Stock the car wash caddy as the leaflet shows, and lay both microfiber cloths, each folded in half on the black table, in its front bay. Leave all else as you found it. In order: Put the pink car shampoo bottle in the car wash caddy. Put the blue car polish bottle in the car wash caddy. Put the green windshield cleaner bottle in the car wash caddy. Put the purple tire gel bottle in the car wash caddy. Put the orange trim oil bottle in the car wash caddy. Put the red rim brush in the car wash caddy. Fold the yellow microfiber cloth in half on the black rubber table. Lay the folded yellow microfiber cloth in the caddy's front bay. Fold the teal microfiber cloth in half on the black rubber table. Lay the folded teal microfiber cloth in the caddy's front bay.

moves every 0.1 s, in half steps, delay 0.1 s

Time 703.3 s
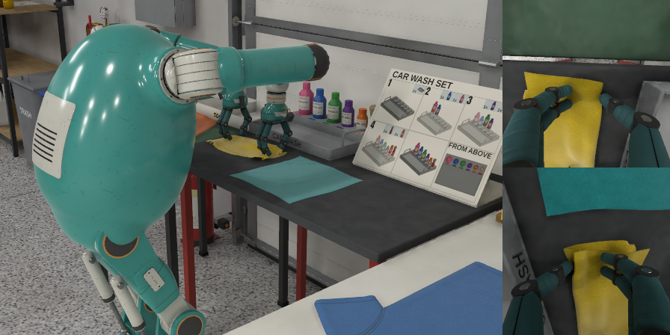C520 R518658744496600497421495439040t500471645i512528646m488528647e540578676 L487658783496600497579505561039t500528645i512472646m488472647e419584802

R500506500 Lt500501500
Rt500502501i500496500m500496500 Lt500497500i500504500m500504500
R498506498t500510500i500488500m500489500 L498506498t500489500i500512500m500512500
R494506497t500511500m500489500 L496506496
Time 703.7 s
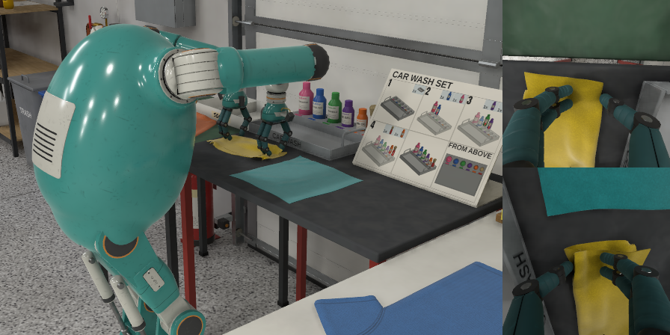C520 R518658744496600497421496439035t500473645i512525647m488525646e540578676 L487658783497600497579504561036t500528645i512474647m488475647e419584802

R491508493t500512500i500488500m500489500 L493506495t500488500i500512500m500512500
R489508491t500513500i500493500m500490500 L491506495t500488500i500501500m500506500
R491508493t500506500i500495500m500495500 L494506497t500495500m500505500
R491508493t500507499i500495500m500496500 L494506497t500495500m500505500
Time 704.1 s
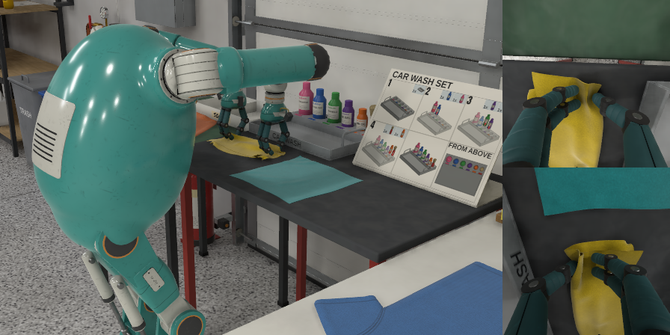C520 R517658743497600498421496439015t500481647i512514647m488513647e541578676 L486658782496600497579505561016t500516646i512481647m488485647e418584803

R489510491t500507498i500497499m500497499 L491508495t500494497i500506498m500505498
R489510491t500517493i500490496m500490496 L491508493t500484493i500514496m500511495
R489508491t500525488i500485493m500484493 L489506491t500475487i500521492m500517491
R491506491 L493504495t500479489i500519493m500516493
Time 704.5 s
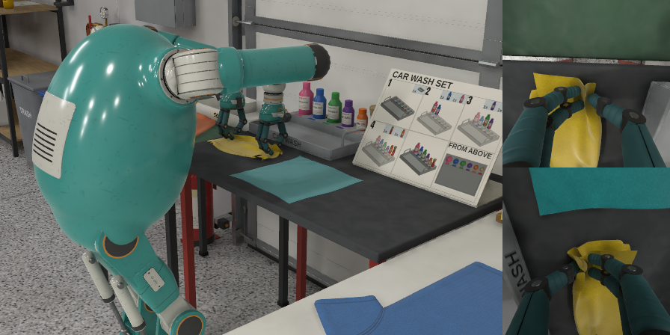C520 R516659742496600497421495439001t500489644i512508644m488506644e541578675 L485659781496600497579505561001t500508643i512488644m488492644e417584803

R493504493t500516492i500490496m500491496 L496504496m500514494
R493504495t500514493i500491496m500492497 L493502495t500484491i500513495
R493504495t500513494i500492497m500493498 Lt500485492i500512495m500513494
Rt500512495i500493497m500494498 Lt500486493i500511496m500512495
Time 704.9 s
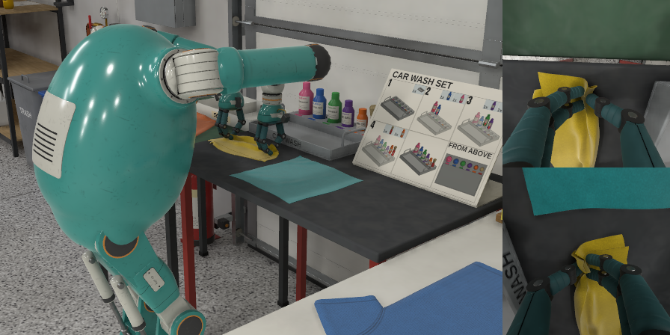C520 R515659741496600497421495439000t500489643i512507644m488505644e541578675 L484659780496600497579505561000t500508643i512490644m488492645e416584803

Li500510496m500511495
Rt500511495i500493498m500495498 Lt500487494m500510496
Ri500494498m500496498 Li500509497
Rt500510496 Lt500488494
Ri500495498m500496499 Lt500488495i500508497m500509496
Rt500509496m500497499 Lt500489495
R498504496500500500500i500496498 Lt500491496i500506498m500507497
R498502496502500498500t500508497i500496499m500498499 L496502498502500498500t500492497m500506498
R498500498504500496500 L496498498504500496500t500493497i500504498
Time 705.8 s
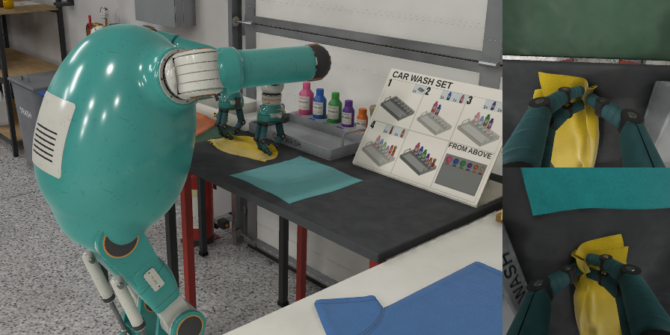C520 R515659741497600498421496439000t500489644i512508645m488505644e541578675 L484658780497600498579504561001t500509644i512490645m488492645e416584803

R498498498502500496500t500507498i500497499 L496496498i500504499m500505499
R498496498m500498500 L498496500t500494497m500505498
R500492500 L500492500t500494498
R500484500m500497499 L500486500i500504499m500505498
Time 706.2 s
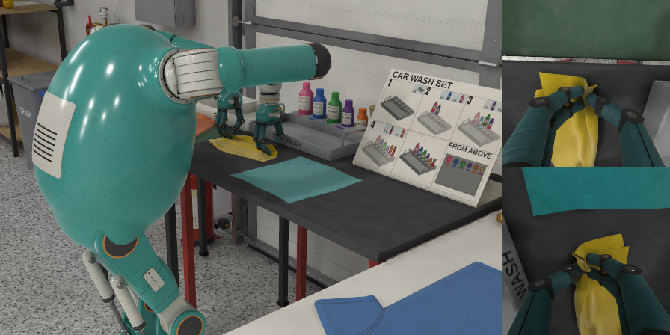C520 R514657741498600499421498439000t500490644i512508645m488507645e541577675 L484657780498600499579502561001t500509644i512490645m488492645e415583803

R500476500i500496499m500496499 L500476500
R500470500e502476498 L500468500
R500466500 L502464500e498476502
R500466500 L500466500
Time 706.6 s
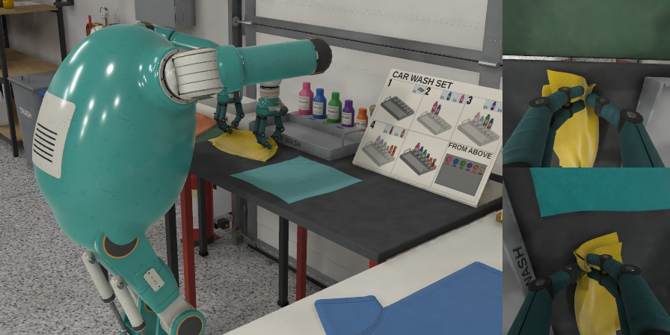C520 R514651741499600499421498439000t500490644i512508645m488506645e542573674 L484651780498600499579502561001t500508644i512489646m488492645e415580804

R500478500 L500480500
hold
hold
hold
hold
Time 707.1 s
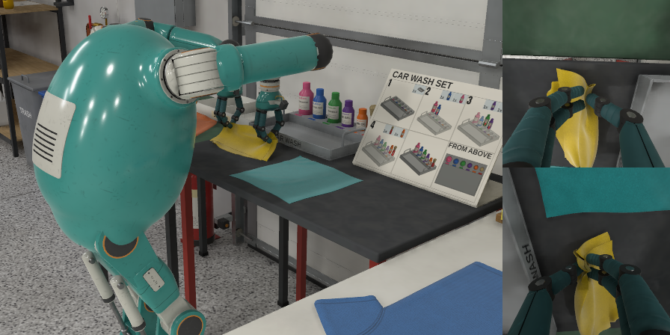C520 R514648741498600499421498439000t500490644i512508646m488506645e542571674 L484648780498600499579502561001t500508644i512489646m488492645e415578804

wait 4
R487484489 L486484487
R471464479 L471464477
R460448470 L460448470
R453442463500500500500 L456444465500498500500
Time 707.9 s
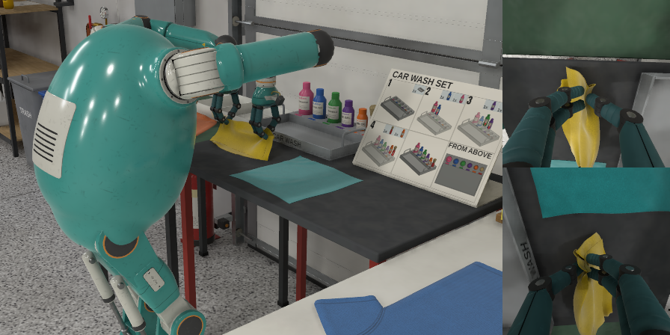C520 R509642737499600499421498439000t500490644i512508646m488506645e543567672 L479641776498600499579502561001t500508644i512489646m488492645e410574804

R453442463 L453442461
R453446463500500500500e499458488 L451446461500500500500
R451450463e495458493 L451450461
R451456463502500498500 L453458463502500498500
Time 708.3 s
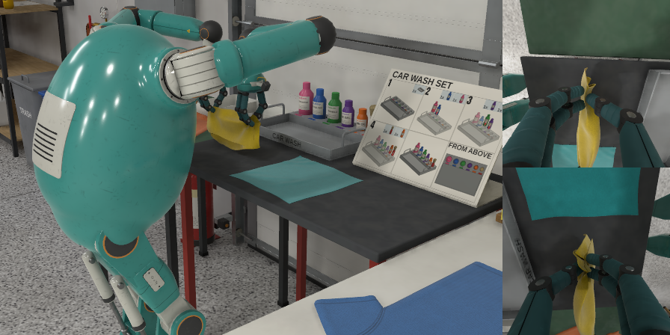C520 R499629729499600500421499439000t500490644i512508646m488506645e543558669 L468629768500600500579501561001t500508644i512489646m488492645e403567804

R465478472504500496500 L465478474504500496500
R480498486505500493500 L480500486505500493500
R500524502507500491500 L502522500507500491500
R516540514509500489500 L518538512509500491500
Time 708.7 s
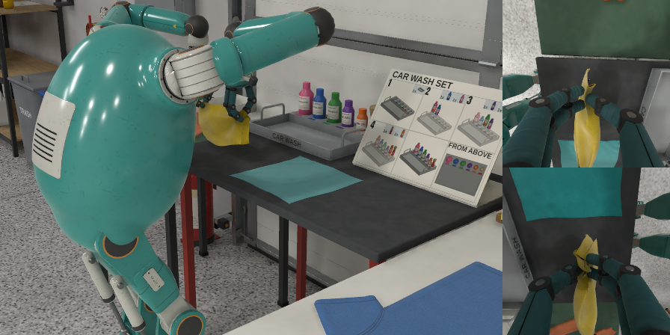C520 R494628725504600504421506439000t500490644i512508645m488506645e542555669 L464628764505600504579494561001t500508644i512489646m488492645e399566804

R526546519509500487500 L526546519509500489500
R529546521511500487500 L529548523511500487500
R531548523510500485500 L529548525510500485500e502520502
R533550524512500484500 L531548527512500484500
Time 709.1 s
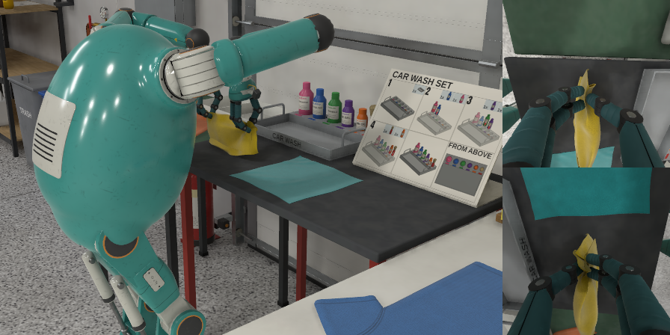C520 R500639730515598511422519440000t500490644i512508645m488506645e542560671 L470639769514598511577482561001t500508644i512489646m488492645e401571805

R531546525513500486500 L531546525512500484500
R529542523511500487500e495516511 L529542523511500487500
R529538521507500489500 L527536521507500489500
R527534521505500493500 L526534519505500491500
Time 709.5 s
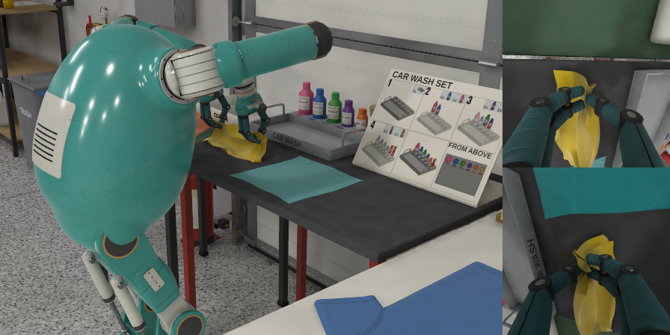C520 R507648736524595518425530442000t500490644i512508645m488506645e541565674 L477648774524595519575470559001t500508644i512490646m488492645e402577805

R524534519505500493500 L524534519505500493500
R524530519505500493500 L524530519505500493500
R522528518505500493500 L522528518505500493500
R520524514505500495500 L518524516505500495500
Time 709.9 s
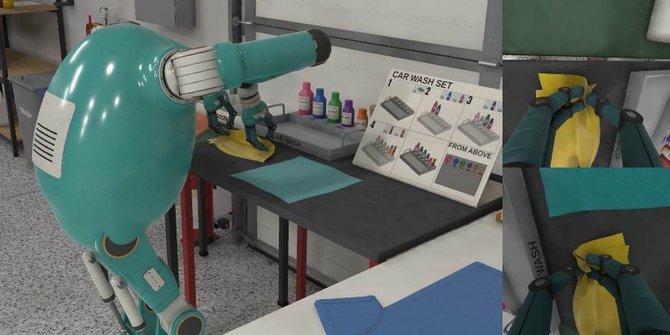C520 R513655740528593522426536443000t500490644i512508645m488506645e541570675 L482655779528593522574464558001t500509644i512490646m488492645e404582805

R511514509504500498500 L511514509
Rt500507497
L500500500500500498500
hold
